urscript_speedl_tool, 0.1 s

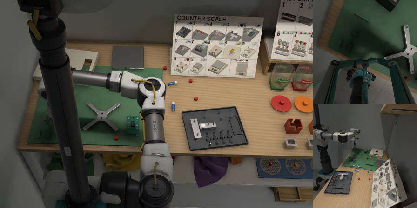R -326 1314 805, 0 100 1, 100 0 -5, 18, tips 0 -13 198, 13 8 199, -15 9 199. Base. Camera 2161, 4 81 59, 100 -5 0

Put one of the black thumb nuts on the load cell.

speedl(in_tool([0.007, 0.073, -0.054, 0.00, 0.00, -0.22]), a=5)
rq_move(229)
set_thumb([0.000, 0.000, 0.000])
set_index([0.000, 0.000, 0.000])
set_middle([0.000, 0.000, 0.000])
set_base([0.000, 0.000, 0.00])
